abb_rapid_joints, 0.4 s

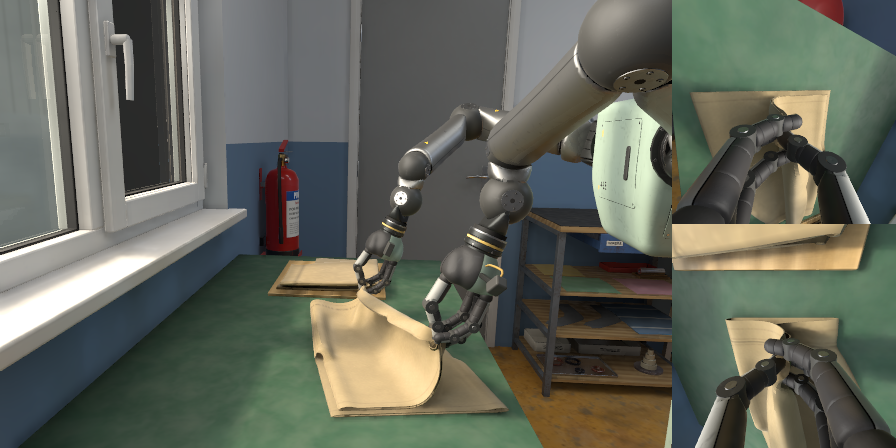R joints 103 28 -120 99 -52 -11 -35, 623 -115 867, 38 9 -92, -89 -24 -39, 2, tips 0 -7 144, 23 -11 139, 0 12 148, -23 0 145. L joints 120 49 -127 139 -71 -20 9, 451 263 922, 37 11 -92, 89 23 39, 0, tips 0 1 144, 23 9 139, 0 -15 147, -23 6 142. Torso joints 701. Base. Camera 475 993 1227, 20 -96 -18, -98 -20 1
T_ROB_R: MoveAbsJ [103.0,27.8,-119.8,99.2,-52.1,-11.4,-35.3], vmax, fine, tool0;
T_ROB_R: g_MoveTo 1.5;
T_ROB_R: Set_thumb [0.0,-6.9,144.4];
T_ROB_R: Set_index [23.0,-10.9,139.0];
T_ROB_R: Set_middle [0.0,12.3,147.6];
T_ROB_R: Set_ring [-23.0,0.2,145.3];
T_ROB_L: MoveAbsJ [120.1,49.4,-127.0,138.6,-71.2,-19.5,9.0], vmax, fine, tool0;
T_ROB_L: g_MoveTo 0.0;
T_ROB_L: Set_thumb [0.0,1.4,143.7];
T_ROB_L: Set_index [23.0,9.4,139.4];
T_ROB_L: Set_middle [0.0,-15.3,146.7];
T_ROB_L: Set_ring [-23.0,6.0,141.7];
Set_torso [701.1];
Set_base [0.0,0.0,0.0];

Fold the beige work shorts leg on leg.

T_ROB_R: MoveAbsJ [101.2,30.7,-121.1,103.9,-47.4,-19.8,-35.9], vmax, fine, tool0;
T_ROB_R: g_MoveTo 0.0;
T_ROB_R: Set_thumb [0.0,21.0,125.9];
T_ROB_R: Set_index [23.0,-11.3,138.7];
T_ROB_R: Set_middle [0.0,-8.3,138.7];
T_ROB_R: Set_ring [-23.0,-13.0,138.2];
T_ROB_L: MoveAbsJ [113.2,44.3,-130.3,143.5,-72.4,-34.9,20.1], vmax, fine, tool0;
T_ROB_L: Set_thumb [0.0,-24.7,124.7];
T_ROB_L: Set_index [23.0,10.1,139.0];
T_ROB_L: Set_middle [0.0,6.3,138.8];
T_ROB_L: Set_ring [-23.0,11.4,138.3];
